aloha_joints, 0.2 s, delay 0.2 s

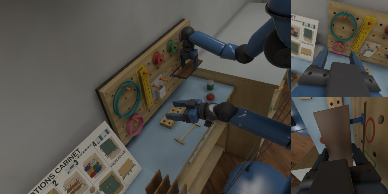R joints 0 28 81 0 -110 -88, 596 -212 243, 0 0 -100, 100 -2 0, 73. L joints 5 -35 138 -6 -26 6, 432 257 355, 96 13 -24, 13 -99 0, 69. Torso joints 791. Base. Camera 38 819 1016, 53 -56 -64, -80 -57 -17
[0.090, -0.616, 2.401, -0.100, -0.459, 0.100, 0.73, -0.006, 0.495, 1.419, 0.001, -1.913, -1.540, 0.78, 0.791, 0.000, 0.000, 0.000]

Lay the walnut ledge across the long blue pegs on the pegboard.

[0.091, -0.618, 2.402, -0.098, -0.458, 0.099, 0.73, -0.011, 0.513, 1.336, -0.007, -1.852, -1.545, 0.88, 0.791, 0.000, 0.000, 0.000]
